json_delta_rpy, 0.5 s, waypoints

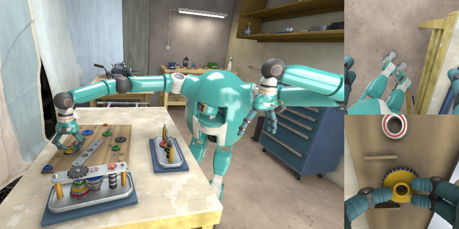R 620 -515 21, 1 0 -100, -59 81 -1, 22, tips 0 -20 129, 12 19 131, -12 19 130. L 358 231 217, 0 0 -100, 69 -73 0, 126, tips 0 75 145, 12 -74 147, -12 -74 147. Base. Camera 1079 185 503, -85 -38 -36, -43 90 7

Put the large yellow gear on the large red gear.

{"right": {"position": {"x": 0.3, "y": 0.0, "z": -3.7}, "rotation": {"roll": 0.0, "pitch": -0.1, "yaw": -0.1}, "grip": 0.15, "thumb": {"thumb_x": 0.0, "thumb_y": 3.0, "thumb_z": 0.0}, "index": {"index_x": 0.0, "index_y": -2.6, "index_z": -0.1}, "middle": {"middle_x": 0.0, "middle_y": -1.9, "middle_z": 0.1}}, "left": {"position": {"x": -0.1, "y": 0.0, "z": 0.1}}}
